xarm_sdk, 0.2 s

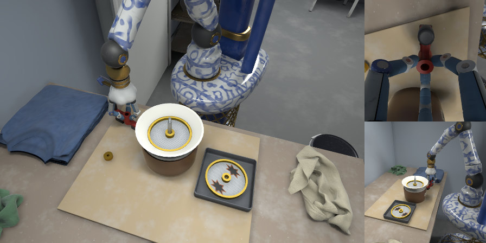R 437 -65 866, 0 0 -100, -92 39 0, 21, tips 0 -19 145, 16 9 145, -15 9 145. Base. Camera 789 416 1507, -53 -37 -76, -60 80 4
arm.set_servo_cartesian([436.7, -64.6, 866.0, 179.9, -0.3, -113.1])
arm.set_gripper_position(123)
arm.move_thumb(0.0, -19.1, 145.1)
arm.move_index(15.8, 9.3, 144.7)
arm.move_middle(-14.8, 9.0, 144.8)
base.move(0.0, 0.0, 0.0)

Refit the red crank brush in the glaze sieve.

arm.set_servo_cartesian([436.8, -64.6, 872.3, 179.9, -0.3, -113.1])
arm.set_gripper_position(33)
arm.move_thumb(0.0, -2.9, 136.7)
arm.move_index(-3.5, -2.0, 132.9)
arm.move_middle(4.3, -3.2, 132.2)
base.move(0.0, -0.1, 0.0)
